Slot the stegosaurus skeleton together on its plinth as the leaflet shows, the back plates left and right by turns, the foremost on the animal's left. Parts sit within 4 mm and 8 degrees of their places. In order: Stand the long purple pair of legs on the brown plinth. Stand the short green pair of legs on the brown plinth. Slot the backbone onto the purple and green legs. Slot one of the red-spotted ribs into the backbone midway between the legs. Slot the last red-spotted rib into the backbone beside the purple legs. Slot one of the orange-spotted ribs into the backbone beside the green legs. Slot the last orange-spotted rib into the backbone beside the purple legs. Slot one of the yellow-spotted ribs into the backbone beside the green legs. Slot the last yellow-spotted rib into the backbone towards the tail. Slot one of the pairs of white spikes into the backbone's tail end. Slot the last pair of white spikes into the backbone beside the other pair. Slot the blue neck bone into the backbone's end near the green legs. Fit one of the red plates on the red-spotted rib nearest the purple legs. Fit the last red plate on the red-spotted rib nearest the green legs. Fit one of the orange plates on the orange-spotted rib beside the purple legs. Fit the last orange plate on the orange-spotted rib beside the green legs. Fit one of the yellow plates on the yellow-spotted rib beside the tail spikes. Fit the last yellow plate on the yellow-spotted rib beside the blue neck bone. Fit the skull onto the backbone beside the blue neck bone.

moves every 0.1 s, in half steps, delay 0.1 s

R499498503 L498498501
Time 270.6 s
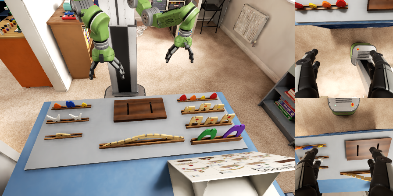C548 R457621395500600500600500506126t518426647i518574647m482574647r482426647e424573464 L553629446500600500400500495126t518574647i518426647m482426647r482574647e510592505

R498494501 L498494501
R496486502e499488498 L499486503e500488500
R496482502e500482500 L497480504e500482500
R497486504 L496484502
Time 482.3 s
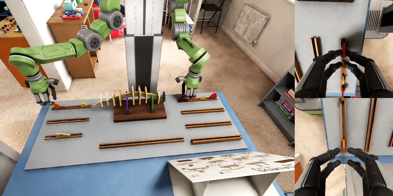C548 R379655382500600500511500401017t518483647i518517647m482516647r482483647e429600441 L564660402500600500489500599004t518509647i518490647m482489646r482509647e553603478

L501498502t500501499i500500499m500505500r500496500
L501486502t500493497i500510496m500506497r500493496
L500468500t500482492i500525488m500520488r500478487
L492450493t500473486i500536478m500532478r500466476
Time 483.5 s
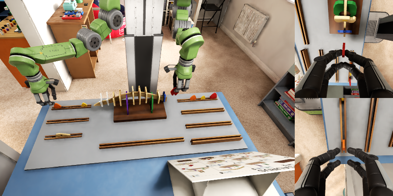C548 R379655382500600500511500401017t518483647i518517647m482516647r482483647e429600441 L540629384500600500489500599000t518506646i518491647m482494645r482504645e549588456

L408438466
L408448475
L408456483
L408466491e457474466
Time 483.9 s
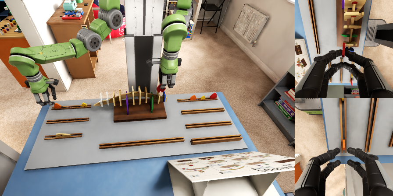C548 R379655382500600500511500401017t518483647i518517647m482516647r482483647e429600441 L523618378500600501488500599000t518506646i518491647m482494645r482504645e543579448

Re499504498 L406476497501500502500e456478471
L411486503e459478478
L420492506
L438506507
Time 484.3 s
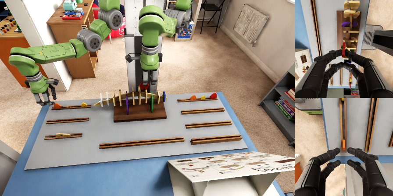C548 R379655382500600500511500401017t518483647i518517647m482516647r482483647e429601441 L503613376500600501488499599000t518506646i518491647m482494645r482504645e534573442

L456514507
L478518505
L491518505
L499514503
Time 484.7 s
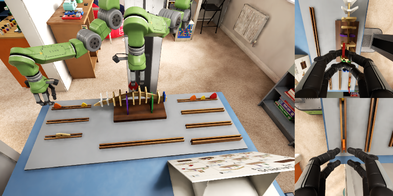C548 R379655382500600500511500401017t518483647i518517647m482516647r482483647e429601441 L493615377500600501488499599000t518506646i518491647m482494645r482504645e530574441

L501504502
hold
hold
hold
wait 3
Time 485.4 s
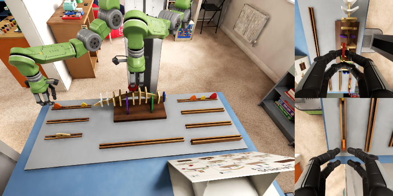C548 R379655382500600500511500401017t518483647i518517647m482516647r482483647e429601441 L493617377500600501488499599000t518506646i518491647m482494645r482504645e529575441

hold
L504498503
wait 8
L503500505500496500500
L502504508500494500500
L502508508500494500500
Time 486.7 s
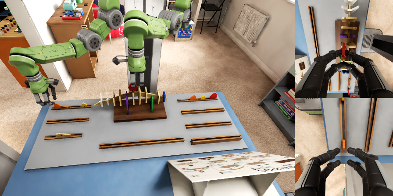C548 R379655382500600500511500401017t518483647i518517647m482516647r482483647e429601441 L493617377500600501486499599000t518506646i518491647m482494645r482504645e530575442

L503512505
L504514503
L503514501
L501510502
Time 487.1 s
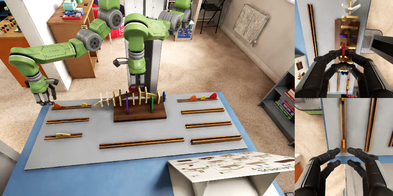C548 R379655382500600500511500401017t518483647i518517647m482516647r482483647e429601441 L493620378500600501485499599000t518506646i518491646m482494645r482504645e530576442

L502508504
L502506504
L502508504
L502510504
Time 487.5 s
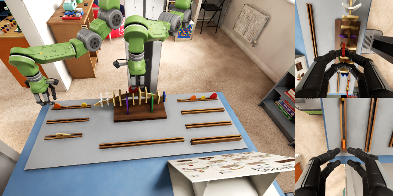C548 R379655382500600500511500401017t518483647i518517647m482516647r482483647e429601441 L493621378500600501485499599000t518506646i518491646m482494645r482504645e530577442

L502512504
L504514503
L502514504
L502510504
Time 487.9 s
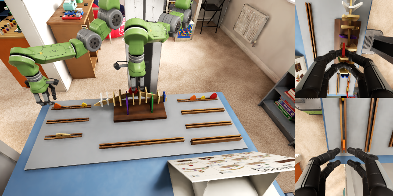C548 R379655382500600500511500401017t518483647i518517647m482516647r482483647e429601441 L493623378499600501485499599000t518506646i518491646m482494645r482504645e530579443

hold
hold
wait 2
L503504505499500498500
L503502505496500497500
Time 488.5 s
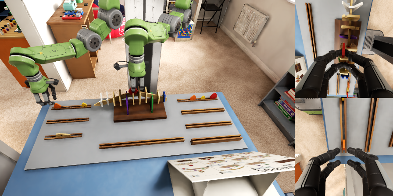C548 R379655382500600500511500401017t518483647i518517647m482516647r482483647e429601441 L493623378499600501485499599000t518506646i518491646m482494645r482504645e530579443

L502500508495502498500
Lt500480489i500531482m500527483r500472482
Lt500493497i500512496m500510496r500490496
L502500504t500501500i500499500m500499500r500501500
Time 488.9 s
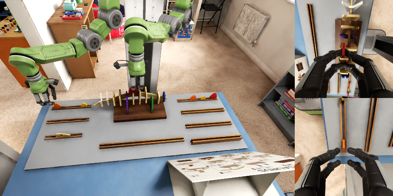C548 R379655382500600500511500401017t518483647i518517647m482516647r482483647e429601441 L493623378500600498486502599000t518506646i518491647m482494645r482504646e531580444

Lt500501500m500499500r500501500
Lt500501499i500499499m500499499r500501499
Lt500502499i500499499m500498499r500501499
L504496503t500506500i500495500m500495500r500507500
L510488502t500506501i500495500m500495501
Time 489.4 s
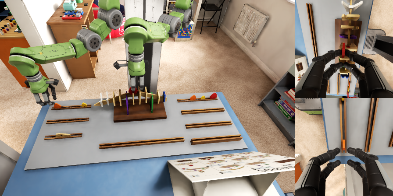C548 R379655382500600500511500401017t518483647i518517647m482516647r482483647e429601441 L493623378500600498486502599005t518509646i518488647m482492645r482506646e530580444

L519482502i500497500m500495501r500507501
L538480499
L557482497t500503500i500499500m500496501r500504501
L580488497r500503500
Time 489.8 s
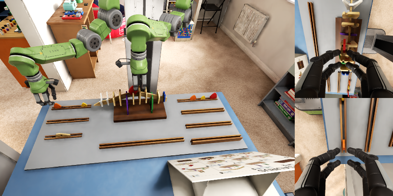C548 R379655382500600500511500401017t518483647i518517647m482516647r482483647e429601441 L496621378500600498486502599015t518515647i518484647m482486646r482514646e532579445

L597496497
L605502498
L606508499r500501500e540518511
Re499496498 L607514503502502499500e538526512
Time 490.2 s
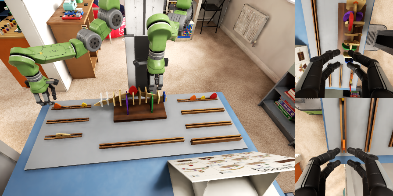C548 R379655382500600500511500401017t518483647i518517647m482516647r482483647e429601441 L515620377500600498486502599018t518517647i518483647m482484647r482516646e540580448

L607520506e536524513
L606522508
L607528515
L604528518
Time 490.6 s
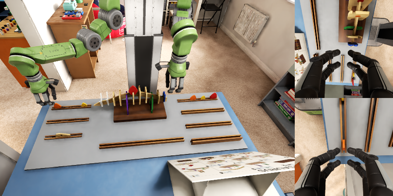C548 R379655382500600500511500401017t518483647i518517647m482516647r482483647e429600441 L536623378499600499486501599018t518517647i518483647m482484647r482517646e548584451

L604532523501502497500
Re499498498 L604534527e526534520
Re499496498 L604534532e525536523
L603534539
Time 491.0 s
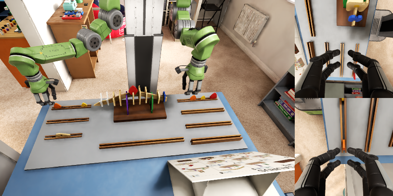C548 R379655382500600500511500401017t518483647i518517647m482516647r482483647e429600441 L558630382500600499487501599018t518517647i518483647m482484647r482517646e554590456

L603534541500502500500
L603536546
L602536549
L602536553
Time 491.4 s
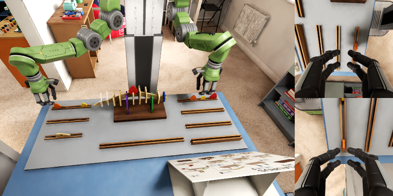C548 R379655382500600500511500401017t518483647i518517647m482516647r482483647e429600441 L582638391499600499488501599018t518517647i518483647m482484647r482517646e560598463

L600536554501500497500
L596534554
L587532550
L569532541502502499500
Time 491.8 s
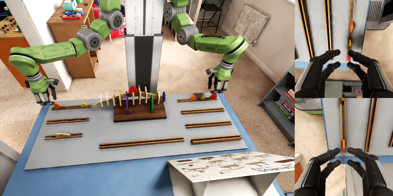C548 R379655382500600500511500401017t518483647i518517647m482516647r482483647e429600441 L599645401499600499488501599018t518517647i518483647m482484647r482517646e563602466

L547532530
L527526518
L512520510
L504510503
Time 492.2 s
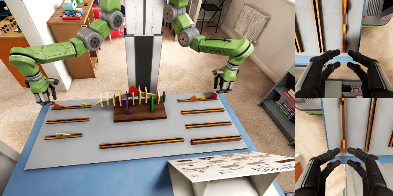C548 R380655382500600500511500401017t518483647i518517647m482516647r482483647e429600441 L610652407499600500489500599018t518517647i518483647m482484647r482517646e565605467

hold
hold
hold
hold
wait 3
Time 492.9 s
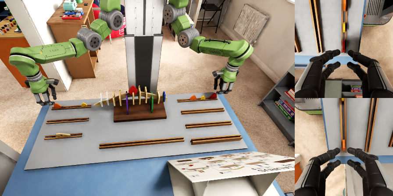C548 R379655382500600500511500401017t518483647i518517647m482516647r482483647e429600441 L611653407500600500489500599018t518517647i518483647m482484647r482517646e565606467

hold
hold
L498500501
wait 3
Re500490500 L501510502e498496501
L500520500
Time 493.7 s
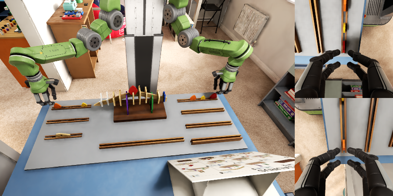C548 R379655382500600500511500401017t518483647i518517647m482516647r482483647e429600441 L610653407500600500489500599018t518517647i518483647m482484647r482517646e565606467

L500530500
L501534502t500497500i500503500m500503500r500497500
L501526502t500495500i500505500m500506500r500495500
L501516502i500505500
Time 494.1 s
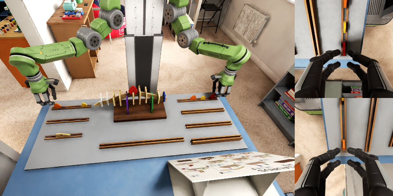C548 R379655382500600500511500401017t518483647i518517647m482516647r482483647e429599441 L610659407500600500489500599016t518516647i518484647m482485647r482516647e564607467

Lt500495500i500506500m500506500r500495500
Lt500495500i500506500m500506500r500495500
Lt500495500i500506500m500506500r500495500
Li500503500m500505500r500495500
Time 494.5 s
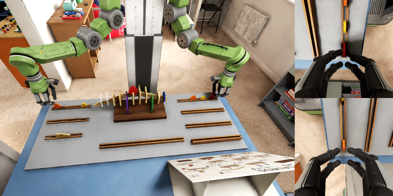C548 R379655382500600500511500401017t518483647i518517647m482516647r482483647e429599441 L610661407500600500489500599004t518510647i518490647m482492647r482510647e564607468

Lt500500499i500501499r500495500
Lt500489495i500517492m500515492r500486493
L500490500t500479489i500531482m500528482r500473483
L497480499t501472483i500539473m500537472r500464473
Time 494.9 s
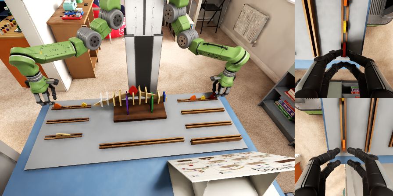C548 R379655382500600500511500401017t518483647i518517647m482516647r482483647e429599441 L610661407500600500489500599001t518509647i518492647m482495647r482506646e564607468

L490470494
L477468485r500466475
L459464469497498499500t500474484
L442464458
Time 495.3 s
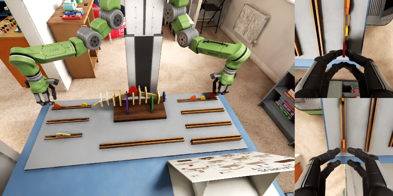C548 R379655382500600500511500401017t518483647i518517647m482516647r482483647e429599441 L607655404500600500489500599000t519507646i518492647m482496646r482505645e564605467

L428460447498500501500
L418460441498500501500
L412458440
L411456445496500502500
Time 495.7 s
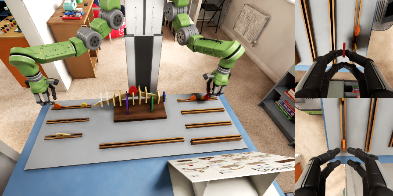C548 R379655382500600500511500401017t518483647i518517647m482516647r482483647e429599441 L592647393501600498488502599000t518507646i518492647m482496646r482505645e562601464

L411454449e486476469
L411454454496500502500e483478468
L410452461e480476470
Re500498500 L408452466496500502500e478470475
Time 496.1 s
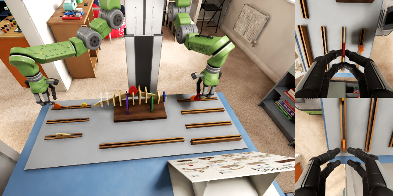C548 R379655382500600500511500401017t518483647i518517647m482516647r482483647e429598441 L573637382501600497488503599000t518507646i518492647m482496646r482505645e558596458

L408454475
L409454482496498502500
L407456490
L406456497
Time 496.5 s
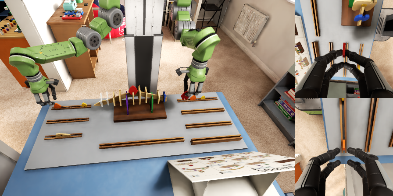C548 R379655382500600500511500401017t518483647i518517647m482516647r482483647e429598441 L553628376501600495488505599000t518507646i518492647m482496646r482505645e554589454

L405458504498500501500e470482491
L406460510e470490491
L405464516496500502500e469492496
Re499500498 L405466520e470484502
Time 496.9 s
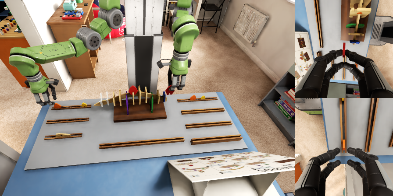C548 R379655382500600500511500401017t518483647i518517647m482516647r482483647e429599441 L533619377501600494487506599000t518507646i518492647m482496646r482505645e547585452

L404474527e468486503
L404476532498500501500e467492501
L409484533
L419490531
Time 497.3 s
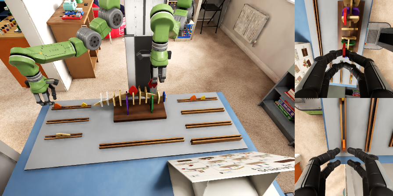C548 R379655382500600500511500401017t518483647i518517647m482516647r482483647e429599441 L513614382501600492487508599000t518507646i518492647m482496646r482505645e541583453

L439498525499500503500
L456506519
L477516512498500501500
L490518507
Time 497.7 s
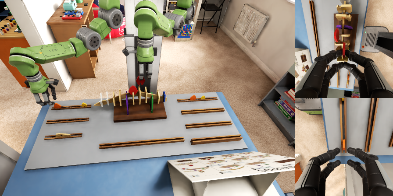C548 R379655382500600500511500401017t518483647i518517647m482516647r482483647e429599441 L500615386501600491487509599000t518507646i518492647m482496646r482505645e536582454

L500514504
hold
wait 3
Li501538473
hold
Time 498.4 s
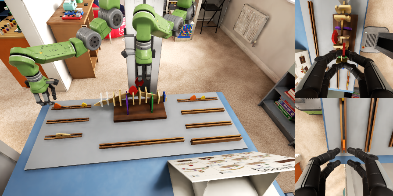C548 R379655382500600500511500401017t518483647i518517647m482516647r482483647e429599441 L500617387500600491487509599000t518507646i518492646m482496646r482505645e536584454

Li501538473
Li501538473
Li501538473
Li501538473
Li501538473
Li501538473
Li501538473
Li502538473
Li502538473
Li502538473
Li502538473
Li502538473
Li502538473
L504500503500498500500i502538473
L502504504500496500500i502538473
L502508504i502538473
L502512504i502538473
L501514502i502538473
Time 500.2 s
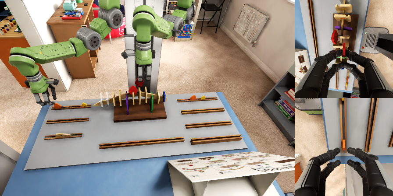C548 R379655382500600500511500401017t518483647i518517647m482516647r482483647e429599441 L500618387501600491485509599000t518507646i518492646m482496646r482505645e536584455

L501512502i502538473
L501508502i502538473
L504508503i502538473
L504510503i502538473
